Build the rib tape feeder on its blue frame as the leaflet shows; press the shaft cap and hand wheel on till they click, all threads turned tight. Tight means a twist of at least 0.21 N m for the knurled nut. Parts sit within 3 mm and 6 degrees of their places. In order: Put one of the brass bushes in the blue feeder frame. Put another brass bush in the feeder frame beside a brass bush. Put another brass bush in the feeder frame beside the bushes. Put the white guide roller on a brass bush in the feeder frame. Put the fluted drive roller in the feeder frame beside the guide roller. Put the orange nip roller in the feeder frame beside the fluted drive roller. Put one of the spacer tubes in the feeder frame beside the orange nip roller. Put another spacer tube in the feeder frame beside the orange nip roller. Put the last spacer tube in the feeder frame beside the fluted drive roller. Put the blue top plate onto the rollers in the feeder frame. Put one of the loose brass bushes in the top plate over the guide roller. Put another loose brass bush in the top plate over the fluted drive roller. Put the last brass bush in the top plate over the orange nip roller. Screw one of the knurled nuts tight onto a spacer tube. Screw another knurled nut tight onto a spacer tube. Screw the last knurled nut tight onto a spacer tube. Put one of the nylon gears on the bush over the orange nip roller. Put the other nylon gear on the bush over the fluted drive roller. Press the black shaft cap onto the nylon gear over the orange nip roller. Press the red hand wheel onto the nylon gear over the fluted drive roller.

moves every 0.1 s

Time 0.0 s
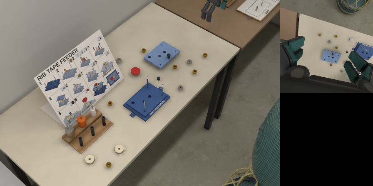C551 R584784598501600500434501425112e702713585

hold
B505500506
B516500520
R496501501 B530501537
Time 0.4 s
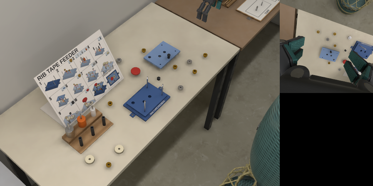C551 R574783597500600500437500422112e695713588

R494503501 B540502551
R495502500 B545502556
R499499498 B544502554
B537502546
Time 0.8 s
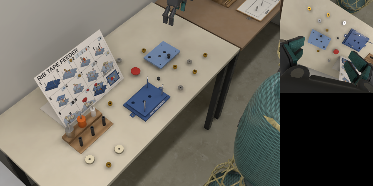C551 R532784591501600500451501413112e655713602

B525501530
hold
R506497499
hold
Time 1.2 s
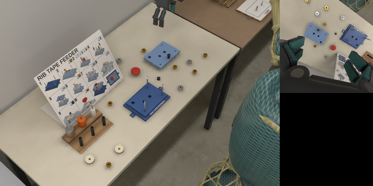C551 R525783589501600500454501411112e642713605

hold
hold
hold
hold
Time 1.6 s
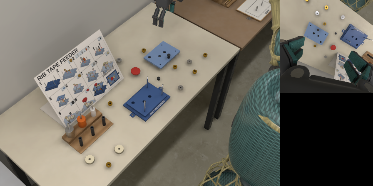C551 R524783589501600500454501411112e642713605

hold
hold
R500505500500493500460
R501511499500486500460
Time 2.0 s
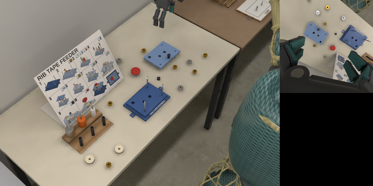C551 R524785589501600500461500408104e642713606

R502519499500484500460
R503526500500484500460e500515512
R505530500500484500469e501518514
R506533499500484500500e502518514
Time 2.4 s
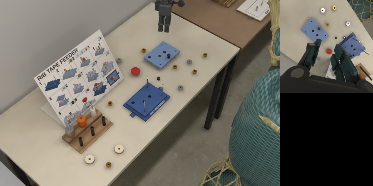C551 R526797589501600500484500401040e642720611

R508535499500484500500e503518513
R509535499500484500500e504518513
R510534499500484500500e505518513
R511534499500484500500e505518512
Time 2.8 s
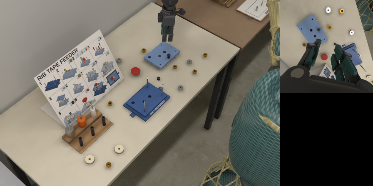C551 R530812589501600500509500400040e643727616

R512535499500484500500e506518512
R512534499500484500500e506518511
R512534499500484501500e505518510
R513533499500484501500e506518510
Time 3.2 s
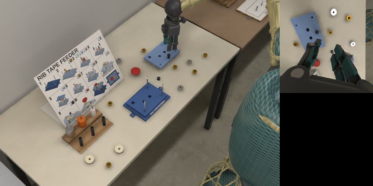C551 R535826589501600500530500405040e645735621

R513532499500484500500e506518510
R513532499500484500500e505518509
R512532499500484500500e506518509
R511531499500484500500e504517508
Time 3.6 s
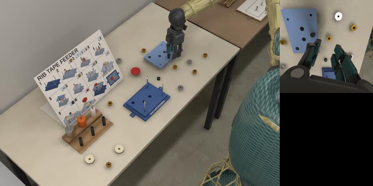C551 R541842589501600500555500416040e647743625

R511529499500484500500
R509526499500484500500
R506521500500485500500
R503516500500486500500
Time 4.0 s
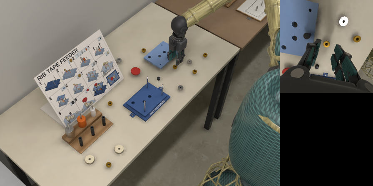C551 R544852589501600500573499432040e648749627

R501512499
R501510499500497500500
R500505499e500505502
hold
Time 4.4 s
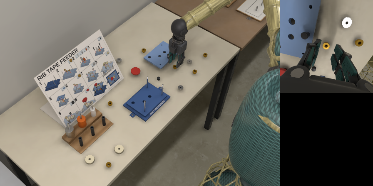C551 R544856589501600500577499436040e647751628

hold
hold
hold
hold
R500508500
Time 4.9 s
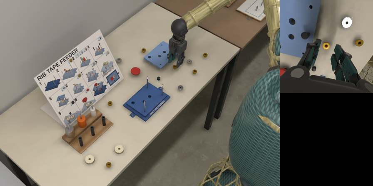C551 R544856589501600500576499436040e647751628

R500515500
R500518500
R500516500
R500510499
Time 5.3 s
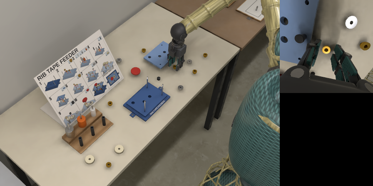C551 R544863590501600500576499435040e644752629

R500506499
hold
R500501500
hold
hold
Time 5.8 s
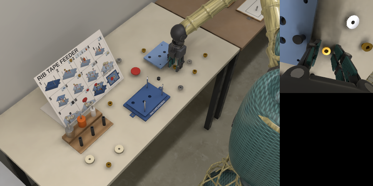C551 R544865590501600500576499435040e643753629

R500499499501501500470
hold
R500500499500500500500
hold
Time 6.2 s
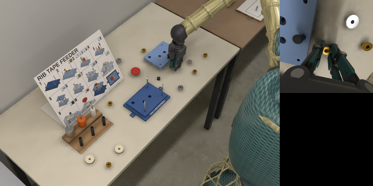C551 R544864589501600500576500435020e643753629

R500499500
R499491499e504500501
R497482496e503496499
R490475487e494488495
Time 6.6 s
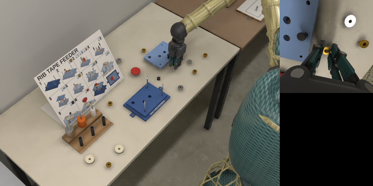C551 R543859588500600500576500435020e644752629

R481470478e482481491
R473469471e471477488
R469470466e464476485
R467473463e461477483
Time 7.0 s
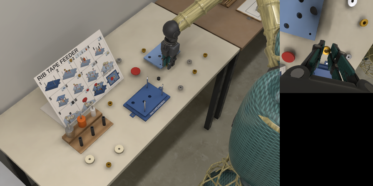C551 R532846575501600501576500435020e633743623

R466475461e460479481
R465479460e460482481
R464480460e459483479
R464484460e458485477
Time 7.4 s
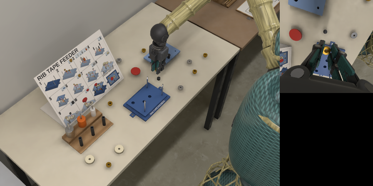C551 R516837558501600501576500435020e614734614

R464487459e458488476
R463490458499500501500e457491474
R463494458e457494473
R464503459e456499473
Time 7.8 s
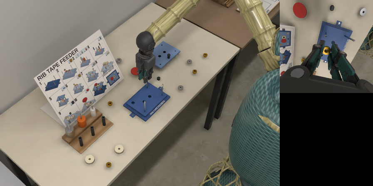C551 R502834542501600501576500435020e594729602

R465511461e455504473
R469524466e457511476
R475534473e462516481
R486537484e472517488
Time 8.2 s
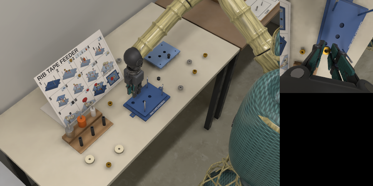C551 R489843527501600501576500435020e575733591

R495533494e484514496
R499524500e492511500
R500514501e496506501
R500506500
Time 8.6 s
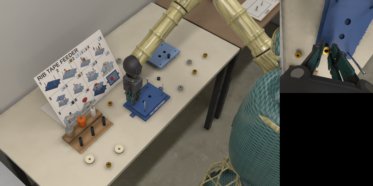C551 R488854525500600500576500435020e570738590

hold
hold
R501500501
hold
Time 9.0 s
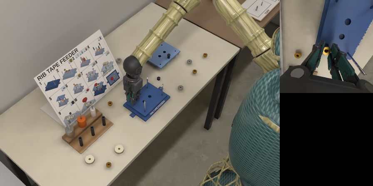C551 R488854525500600500576500435020e570738590

hold
R500501500
R500503500
R499505500
R499505500
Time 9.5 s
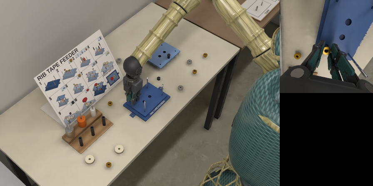C551 R488855525500600500576500435020e570739590

R500505501
R500505501
R500506500
R500506500
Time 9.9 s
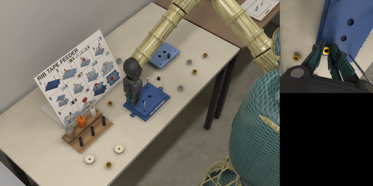C551 R488858526500600500576500435020e569740589

R500505500
R500505500
R500504500
R500503500
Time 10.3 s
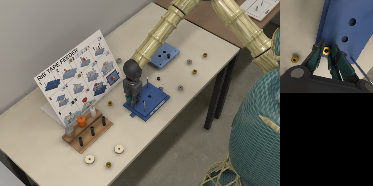C551 R487861526500600500576500435020e568741589

R500502499
hold
hold
R500501500500500500512
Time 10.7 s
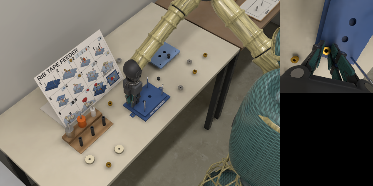C551 R487861526500600501576500435020e568741589

R500500500
hold
R500498499
R501492499e504499503
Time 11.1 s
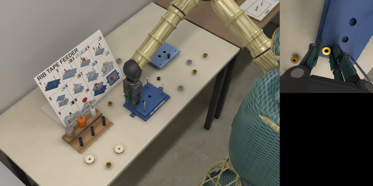C551 R487861526500600501576500435032e568741589

R499487500
R488483501
R475482500
R464486499e485507490
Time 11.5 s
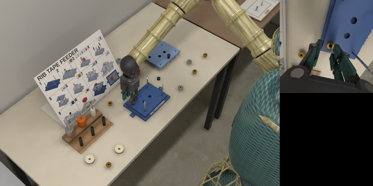C551 R482854526500600501576500435032e568739588

R458493500e479513487
R456499501e476516484
R458503500e476518484
R469510500
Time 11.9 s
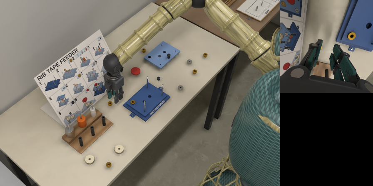C551 R464852526501600500576499435032e558746582

R481515499
R492514500
R498510500
R500505500
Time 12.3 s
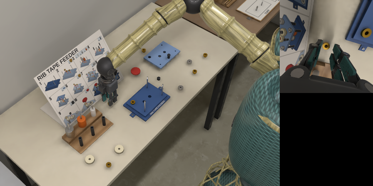C551 R459858526501600500576500435032e554751579

hold
hold
hold
R501505501500500500508
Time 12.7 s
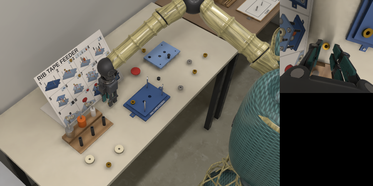C551 R459858526500600500576500435032e554751579

R500511502
R500513502
R500512501
R500508499
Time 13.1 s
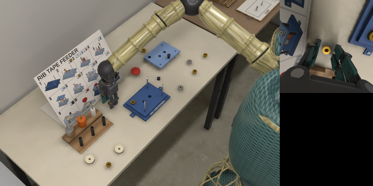C551 R459863527500600500576500435040e552753579

R500504499
hold
hold
hold
R500500500500500500470
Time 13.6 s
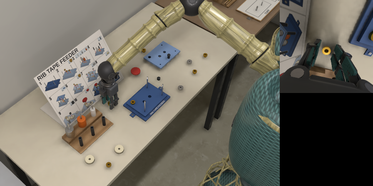C551 R459864526500600500576500435040e552753579

hold
hold
hold
hold
hold
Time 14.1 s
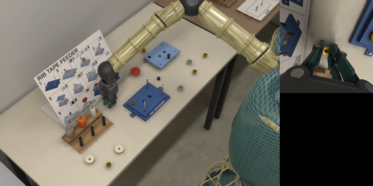C551 R459865526500600500576500435020e552754579

R501495500e502500503
R503488500e505496504
R512482500
R525479500
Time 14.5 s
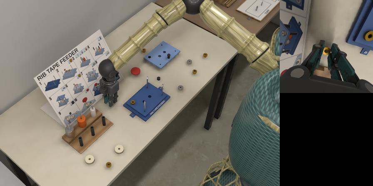C551 R461860527500600500576500435020e555751581

R537479500
R544480501e529476518
R548482501e532479520
R550484501e533480519
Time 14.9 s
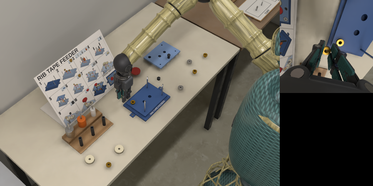C551 R479852527499600501576501435020e567740588

R551488500e532481517
R551492500e531483515
R541502501
R523515501
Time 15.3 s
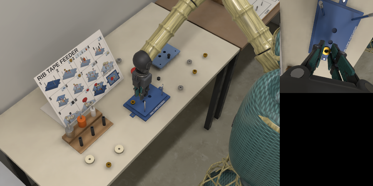C551 R500849528499600501576501435020e580733594

R508521500
R502518499
R501509499
hold
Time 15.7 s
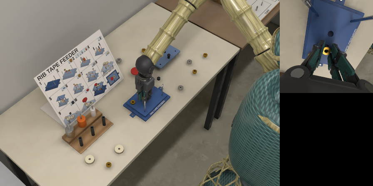C551 R502856528501600501576500435020e578735594

hold
hold
R500500500
hold
R500502500
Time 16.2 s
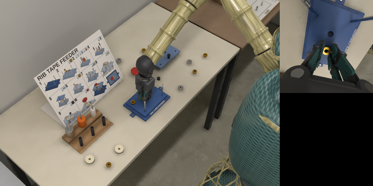C551 R502856528500600501576500435020e578735594

R500505499e498506503
R500506499e497506502
R500505500
R500505500
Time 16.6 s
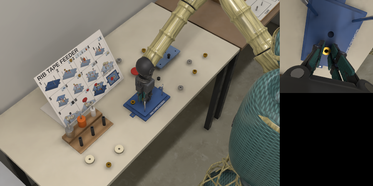C551 R502859528500600501576500435020e577736595

R500505499
R500505500
R500505500
hold
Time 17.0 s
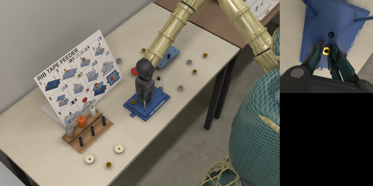C551 R502861528500600501576500435020e576737594

hold
R500500500
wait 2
R500500499500500500512
R500499499
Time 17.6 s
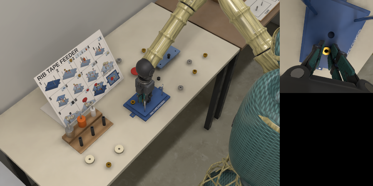C551 R502861528500600501576500435026e576737594

R500498500
R500497500
R500492500
R500484500
